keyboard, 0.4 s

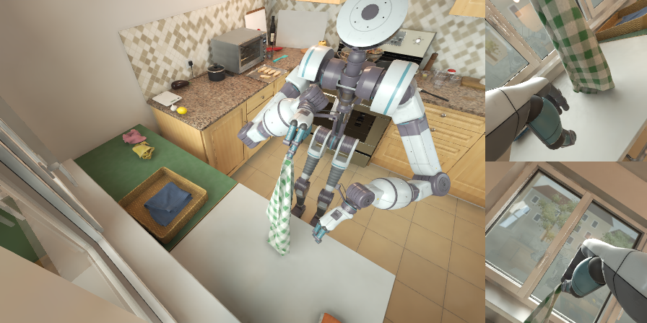R 137 500 522, -39 71 -59, -38 -70 -60, 0, tips 17 48 154, 25 62 154, 9 56 78. L 337 972 475, -9 99 -11, 83 13 54, 49, tips 21 -23 153, 30 -93 155, 6 -93 154. Base. Camera 1859, -3 71 70, 100 4 0

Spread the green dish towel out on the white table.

-
